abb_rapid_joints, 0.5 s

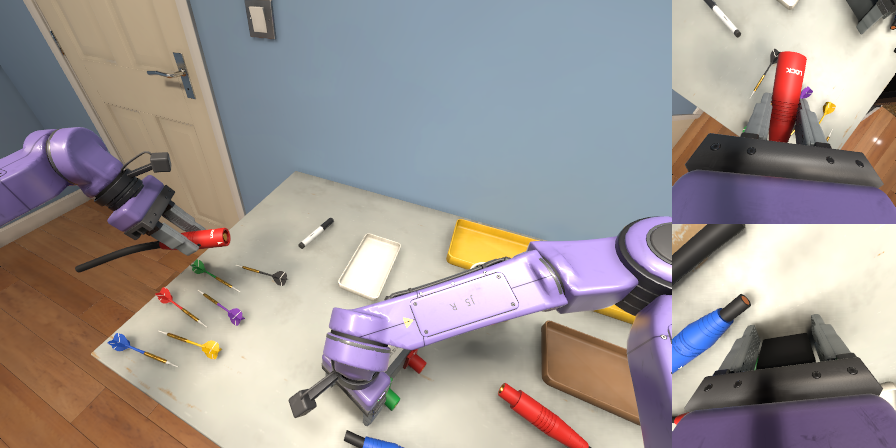R joints 108 28 71 129 70 86 -60, 345 -32 14, 0 0 -100, 73 69 0, 71. L joints 125 61 64 91 106 92 -94, 564 258 181, 4 -54 -84, -100 0 -4, 34. Torso joints 576. Base. Camera 176 3 562, 74 -2 -67, -3 -100 0
T_ROB_R: MoveAbsJ [108.3,27.7,71.1,129.3,69.6,85.7,-59.9], vmax, fine, tool0;
T_ROB_R: g_MoveTo 71.5;
T_ROB_L: MoveAbsJ [124.6,61.3,63.9,90.5,106.3,92.1,-94.5], vmax, fine, tool0;
T_ROB_L: g_MoveTo 34.0;
Set_torso [575.6];
Set_base [0.0,0.0,0.0];

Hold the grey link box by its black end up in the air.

T_ROB_R: MoveAbsJ [108.5,29.2,70.5,129.3,69.7,85.6,-61.4], vmax, fine, tool0;
T_ROB_R: g_MoveTo 71.4;
T_ROB_L: MoveAbsJ [124.8,61.0,63.9,90.4,106.1,92.3,-94.4], vmax, fine, tool0;
T_ROB_L: g_MoveTo 24.2;
